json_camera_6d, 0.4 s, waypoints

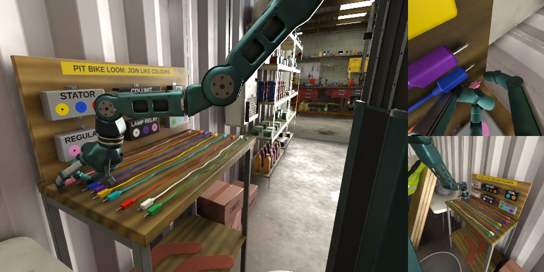R -354 124 539, -77 64 10, -62 -70 -35, 35, tips 0 23 112, 22 13 152, -25 14 153. Base. Camera 267, -2 -96 -27
{"arm": {"position": [-0.354, 0.124, 0.539], "rotation": [0.158, 0.330, -0.931, -0.624, -0.697, -0.353], "gripper": 0.035, "thumb": [0.000, 0.023, 0.112], "index": [0.022, 0.013, 0.152], "middle": [-0.025, 0.014, 0.153]}, "base": [0.000, 0.000, 0.000]}

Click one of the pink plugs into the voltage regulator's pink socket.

{"arm": {"position": [-0.343, 0.127, 0.545], "rotation": [0.308, 0.317, -0.897, -0.597, -0.670, -0.442], "gripper": 0.034, "thumb": [0.000, 0.032, 0.103], "index": [0.022, 0.013, 0.153], "middle": [-0.014, 0.009, 0.150]}, "base": [0.000, 0.000, 0.000]}
